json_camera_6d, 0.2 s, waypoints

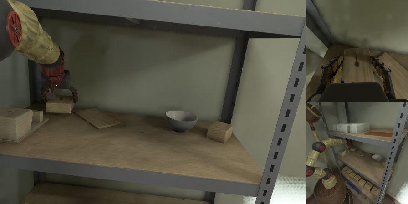R -379 -11 933, -21 48 85, 98 5 21, 89. Camera 345, 10 -96 -27
{"arm": {"position": [-0.379, -0.011, 0.933], "rotation": [-0.060, -0.877, 0.477, 0.976, 0.047, 0.211], "gripper": 0.089}}

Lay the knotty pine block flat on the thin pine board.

{"arm": {"position": [-0.345, -0.014, 0.927], "rotation": [-0.158, -0.875, 0.458, 0.940, 0.008, 0.340], "gripper": 0.080}}
